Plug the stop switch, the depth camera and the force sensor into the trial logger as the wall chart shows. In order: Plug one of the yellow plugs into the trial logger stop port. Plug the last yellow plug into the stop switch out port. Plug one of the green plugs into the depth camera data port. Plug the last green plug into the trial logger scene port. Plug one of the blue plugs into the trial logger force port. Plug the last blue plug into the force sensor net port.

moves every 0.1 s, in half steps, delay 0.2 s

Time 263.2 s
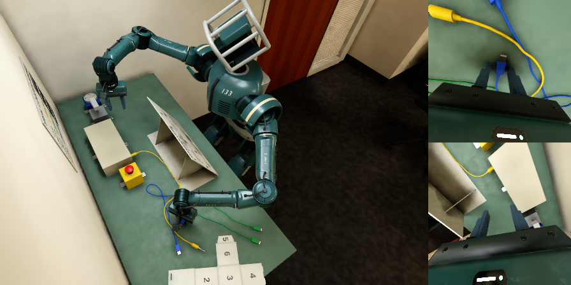C552 R406705450500600500403500476046e425660522 L486773350500600499410500543037e559704351

hold
hold
hold
hold
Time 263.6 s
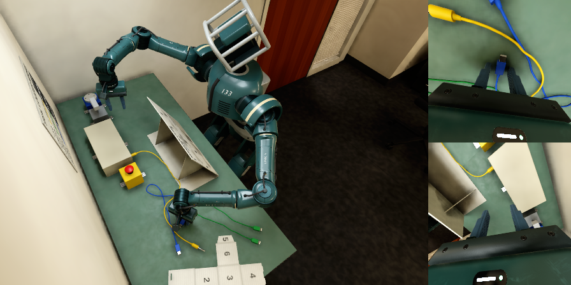C552 R406705450500600500403500476046e425660522 L486773350500600500410500543037e559703351

hold
hold
L500498500500500500463
hold
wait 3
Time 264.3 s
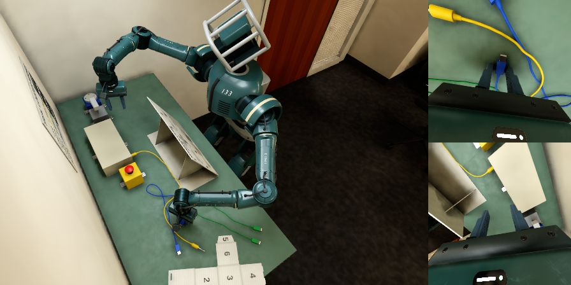C552 R406705450500600500403500476046e425660522 L486773350500600500410500543025e559703351

hold
hold
hold
L500484500
